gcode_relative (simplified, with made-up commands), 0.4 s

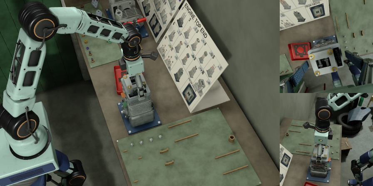R 470 135 205, 0 0 -100, 1 -100 0, 134. Base. Camera 258 -830 1469, 14 58 -80, 95 -31 -7

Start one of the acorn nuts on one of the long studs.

G91 G1 X-0.6 Y-11.6 Z66.4 A0.2 B-0.5 C4.8 S94.5
